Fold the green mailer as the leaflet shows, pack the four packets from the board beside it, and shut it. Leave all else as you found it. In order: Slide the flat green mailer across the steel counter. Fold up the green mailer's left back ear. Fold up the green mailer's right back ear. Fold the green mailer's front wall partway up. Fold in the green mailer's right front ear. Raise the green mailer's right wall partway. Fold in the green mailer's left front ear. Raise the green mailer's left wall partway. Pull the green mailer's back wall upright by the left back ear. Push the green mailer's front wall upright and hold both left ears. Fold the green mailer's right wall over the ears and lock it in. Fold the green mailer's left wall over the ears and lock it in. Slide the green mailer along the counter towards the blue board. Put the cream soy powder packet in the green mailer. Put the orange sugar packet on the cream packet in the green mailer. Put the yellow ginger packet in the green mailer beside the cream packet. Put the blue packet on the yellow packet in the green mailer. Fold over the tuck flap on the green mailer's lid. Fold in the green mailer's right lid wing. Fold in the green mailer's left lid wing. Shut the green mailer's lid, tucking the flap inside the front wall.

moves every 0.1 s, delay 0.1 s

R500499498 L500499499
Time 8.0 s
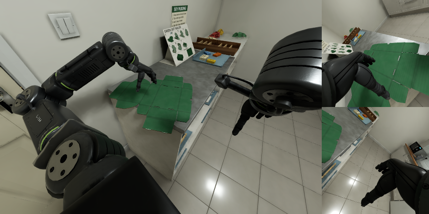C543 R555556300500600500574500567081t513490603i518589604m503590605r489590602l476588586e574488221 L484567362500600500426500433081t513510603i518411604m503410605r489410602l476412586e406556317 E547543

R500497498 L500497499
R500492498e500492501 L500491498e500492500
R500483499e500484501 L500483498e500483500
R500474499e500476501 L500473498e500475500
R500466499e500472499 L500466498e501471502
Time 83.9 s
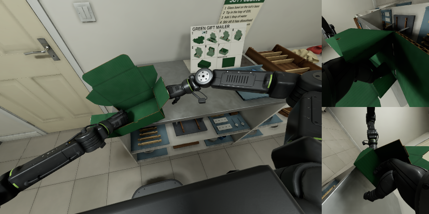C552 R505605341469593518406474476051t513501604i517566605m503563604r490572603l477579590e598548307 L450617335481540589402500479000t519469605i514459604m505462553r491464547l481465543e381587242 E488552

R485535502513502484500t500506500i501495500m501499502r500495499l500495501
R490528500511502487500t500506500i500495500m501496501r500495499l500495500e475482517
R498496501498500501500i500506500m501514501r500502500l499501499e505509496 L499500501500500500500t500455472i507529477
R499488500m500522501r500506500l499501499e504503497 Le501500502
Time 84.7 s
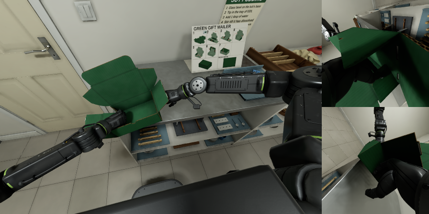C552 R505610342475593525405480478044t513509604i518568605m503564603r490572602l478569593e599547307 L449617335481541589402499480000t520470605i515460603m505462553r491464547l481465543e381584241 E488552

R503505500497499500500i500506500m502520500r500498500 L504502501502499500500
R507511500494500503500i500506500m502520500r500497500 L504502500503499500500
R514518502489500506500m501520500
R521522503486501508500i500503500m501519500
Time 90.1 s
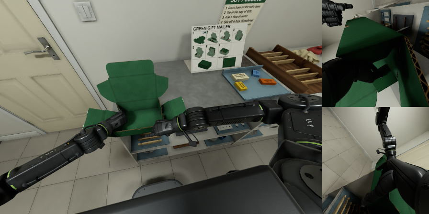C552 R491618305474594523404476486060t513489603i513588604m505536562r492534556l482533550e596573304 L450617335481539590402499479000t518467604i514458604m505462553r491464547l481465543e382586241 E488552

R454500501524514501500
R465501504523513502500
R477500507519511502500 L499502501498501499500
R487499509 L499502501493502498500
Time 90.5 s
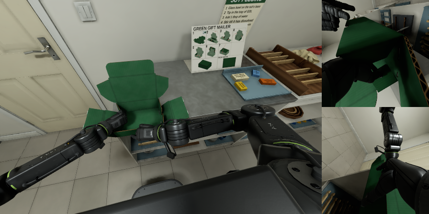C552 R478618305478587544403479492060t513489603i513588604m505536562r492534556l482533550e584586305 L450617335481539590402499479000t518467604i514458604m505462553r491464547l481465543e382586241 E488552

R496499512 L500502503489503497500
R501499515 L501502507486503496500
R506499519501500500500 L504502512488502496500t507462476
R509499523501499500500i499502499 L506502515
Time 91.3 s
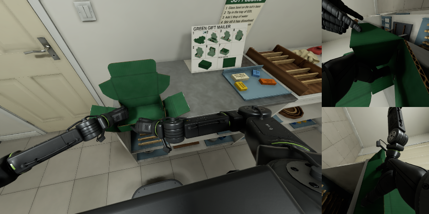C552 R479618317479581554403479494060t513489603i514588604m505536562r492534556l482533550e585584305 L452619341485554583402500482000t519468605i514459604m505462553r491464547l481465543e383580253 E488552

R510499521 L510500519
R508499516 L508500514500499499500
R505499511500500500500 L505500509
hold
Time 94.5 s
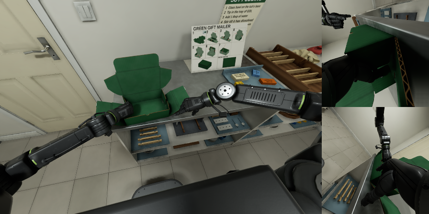C552 R533611331473595512405475483059t513489603i513585605m505536562r492534556l482533550e618552282 L455618348482543588402499481000t520468605i514459604m505462553r491464547l481465543e387587255 E488552

R568506521495498504500
R562510529495498505500
R553514539495499505500
R532519549496499505500
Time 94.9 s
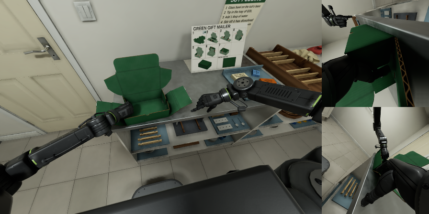C552 R552613337468595507406470483059t513489603i513585605m505536562r492534556l482533550e619553279 L455618348482543588402499481000t520468605i514459604m505462553r491464547l481465543e387587255 E488552

R511521553497499505500e468518548
R499516541
R495510525
hold
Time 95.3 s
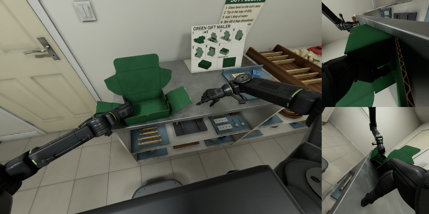C552 R559619352462593502409463483059t513489603i513585605m505536562r492534556l482533550e611558292 L455619348482543588402499481000t520467605i514459604m505462553r491464547l481465543e387587254 E488552

hold
hold
hold
hold
Ri501504499m500500504r500500501
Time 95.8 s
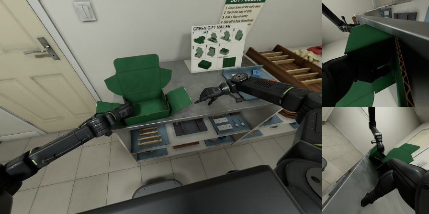C552 R558620354462593502408463483059t513489603i513585605m505536562r492534556l482533550e610559294 L455619348482543588402499481000t520467605i514459604m505462553r491464547l481465543e387587254 E488552

Ri502504499m499501517r500497509l500499503
Ri504504499m498519535r498509534l501500521
Ri504502500m498546538r497537545l498520539
Rm499546525r497552536l493549534
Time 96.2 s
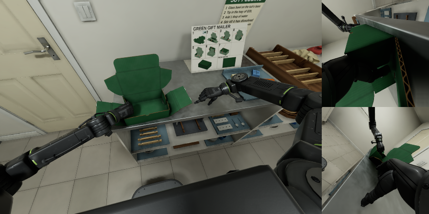C552 R558620354463593503408463483064t513489603i516589604m504544589r491534578l483530563e610559294 L455619348482543588402499481000t520467605i514459604m505462553r491464547l481465543e387587254 E488552

Rm500534508r498544514l493551516
Rm500517500r501524501l497533499
Rr501512498l500514495
Rt500503501i500494501m500497500r501500499l501499501
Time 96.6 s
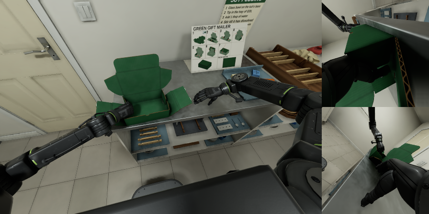C552 R558620354463593502408463483081t513489603i518589604m503589606r489586603l477583588e610559294 L455619348482543588402499481000t520467605i514459604m505462553r491464547l481465543e387587254 E488552

R497502499500499500500t500508501i500492501m500489499r500494499l500496502 L499502499504500500500
R493504498t500511501i500493501m500489500r500491500l500497501 L500502499505500500500
R487504498t500507500i500494500m500496500r500496500l500498501 L500502499506500500500
R481501497500499500500t500505500m500498500r500497500 L500502499506500500500
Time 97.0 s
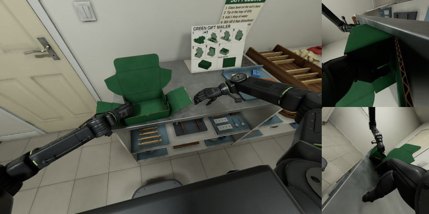C552 R557621354462593502409463482069t513498605i517581605m503578605r489580602l477580590e610559294 L455618348482542589402499481000t520468605i514459604m505462553r491464547l481465543e387587254 E488552

R477489497t500509501i500494501m500497500 L499503498506500500500
R474476497t500501500i500499500m500499500
R472466498500499499500
R469462498
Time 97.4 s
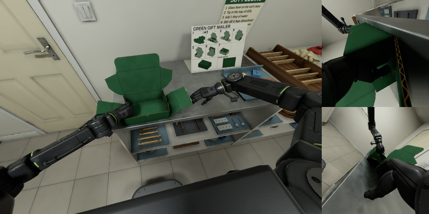C552 R549616353463593502409464482062t513502605i517577606m503577605r489578602l477579590e609558294 L455618348482540590402499481000t520468605i514459604m505462553r491464547l481465543e387589253 E488552

R467464499
R464466499 Lt500460474i508531476
R462471499
R460474498m500501500
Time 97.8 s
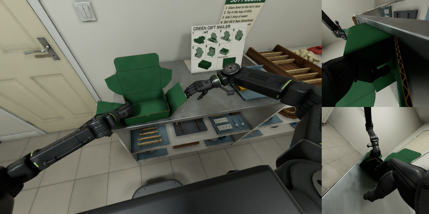C552 R541607353464593501408465481064t513501604i517577605m503577605r489578602l477579590e609555295 L455618348482540590402499481000t518467605i514458604m505462553r491464547l481465543e388589253 E488552

R458478498501500500500
R457481498
R456485499501500499500
R454489499
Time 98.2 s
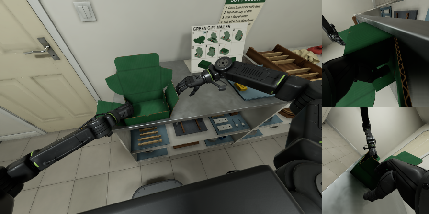C552 R528600353464593502408465481064t513501604i517577605m503577605r489578602l477579590e606554299 L455618348482540590402499481000t517467605i514458604m505462553r491464547l481465543e388588253 E488552

R453495499503499499500
R454498498505497499500m500502500e478498520
R465500499506497499500
hold
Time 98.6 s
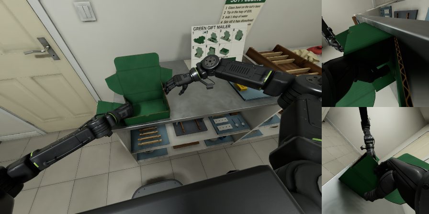C552 R513598353465594505408467478064t513501604i517576605m504578605r489578602l477579590e599553306 L455618348482540590402499481000t517467605i514458604m505462553r491464547l481465543e388588253 E488552

Rm500500499
Ri500502500m500499500
Ri500503500
hold
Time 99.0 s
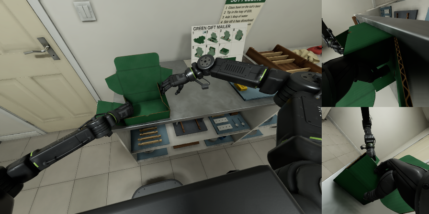C552 R511598353465594506408468476063t513501604i518576606m504578605r489578602l477579590e598553307 L455618348482540590402499481000t517467605i514458604m505462553r491464547l481465543e387588253 E488552

R497501498
R487508495504501497500i500504499
R476516493509501495500
R471524494513501492500
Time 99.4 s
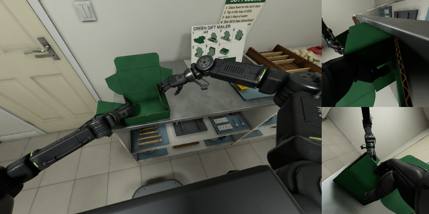C552 R509599353467594508408469476064t513501604i517576605m504578605r489578602l477579590e598553307 L455618348482540590402499481000t517467605i514458604m505462553r491464547l481465543e387588253 E488552

R472529497514500490500
R480532500514502487500e481491514
R488533502513503485500t500504500i500497500m500497500r500497500l500498501e480487514
R495529503512504488500t500506500i500493501m500495500r500495500l500496502e484486511
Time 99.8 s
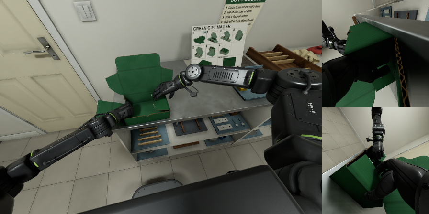C552 R502608352477595521405483474065t513501604i518580605m504578605r489578602l477579590e593552310 L455618348482540590402499481000t517467605i514458604m505462553r491464547l481465543e388588253 E488552

R499523503511503491500t500506500m500495500r500495500l500496501e489490507 L499504500
R502518503510502494500t500506500i500493500m500495500r500495500l500496501
R503514502508502496500t500505500i500495500m500495500r500495500l500494500
R503512502507502497500t500505500i500495500m500495500r500495500
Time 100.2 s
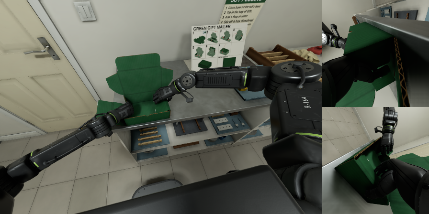C552 R502616354488593534403496476051t513509604i518574605m504571605r489571602l477573592e589548313 L455618348482541590402499481000t517467605i514458604m505462553r491464547l481465543e388588254 E488552

R504510502507502497500t500505500i500501500m500495500r500495500l500495500
R504509501507502497500i500501500m499500500r500495500l500495500
R504507501507501498500t500504500m500501500r500495500l500495500
R504506501506501498500t500504500r500495500l500495500
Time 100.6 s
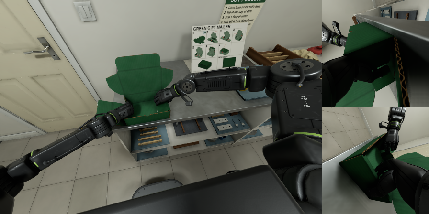C552 R503619355491591540403500478046t513513604i518574605m503569605r489566602l477567592e589547314 L455618348482541590402499481000t517467605i514458604m505462553r491464547l481465543e388588254 E488552

R504506501506501499500r500495500l500495500
R503505501506501500500t500503500r500495500l500495500
R504505501506500500500t500503500r500495500l500495500e500499500 L499504500
R504504501505500501500t500503500r500500499l500495500e503499498
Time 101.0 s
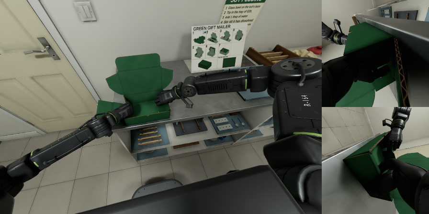C552 R505620355492588546402502479043t513517604i518575605m504570605r489561603l477560592e590547313 L455618348482541590402499481000t517467604i514458604m505462553r491464547l481465543e388588254 E488552

R504504502505500501500t500503500r500500499l500495500e502501499
R504503502505500501500t499503500l500495500e504503498
R504503502505500501500t499503500r501500500l500495500e504504498
R504502501504500501500t500503500l500495500
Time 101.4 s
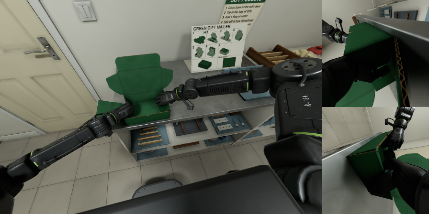C552 R506621356491585551402502478039t513521604i518575605m504570605r489563602l477554592e591547313 L455618348482541589402499481000t517467604i514458604m505462553r491464547l481465543e388588254 E488552

R504502501504500501500t500503500r500500501
R505502501504501500500t500503500l501500500
R505502502504501500500t500503500
Rt500503500r500499499
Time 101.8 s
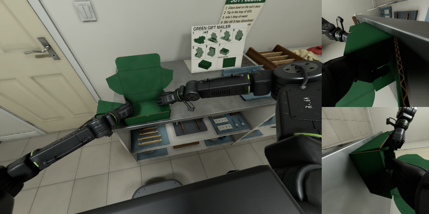C552 R507622356490583555402503479036t513524604i518575605m504570605r489564603l476555592e593549311 L455618348482541589402499481000t517467604i514458604m505462553r491464547l481465543e388588254 E488552

Rr500499499
Rt500502500
Rt500503500r500499500
Rr500499500
Rt500503500
